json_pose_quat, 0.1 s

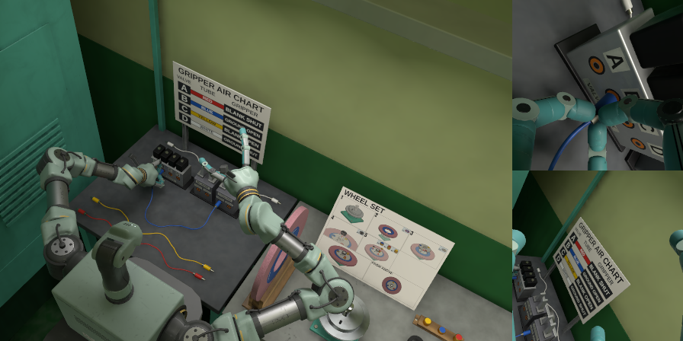R 482 -17 591, 66 75 -7, 75 -65 13, 142, tips 0 -82 147, 71 41 147, -71 41 147. L 635 398 52, 73 5 -68, 68 5 73, 7, tips 0 10 129, 11 -5 133, -11 -7 132. Base. Camera -321 -471 1637, 58 27 -77, 52 -85 9
{"right": {"position": [0.482, -0.017, 0.591], "rotation": [0.240, -0.644, -0.346, -0.638], "gripper": 0.142, "thumb": [0.000, -0.082, 0.147], "index": [0.071, 0.041, 0.147], "middle": [-0.071, 0.041, 0.147]}, "left": {"position": [0.635, 0.398, 0.052], "rotation": [0.271, 0.627, 0.670, 0.291], "gripper": 0.007, "thumb": [0.000, 0.010, 0.129], "index": [0.011, -0.005, 0.133], "middle": [-0.011, -0.007, 0.132]}, "base": [0.000, 0.000, 0.000]}

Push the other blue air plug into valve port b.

{"right": {"position": [0.484, -0.017, 0.590], "rotation": [0.240, -0.645, -0.346, -0.637]}, "left": {"position": [0.648, 0.398, 0.054], "rotation": [0.273, 0.626, 0.669, 0.293], "gripper": 0.000, "thumb": [0.000, 0.010, 0.130], "index": [0.001, -0.001, 0.126], "middle": [-0.002, -0.002, 0.126]}}
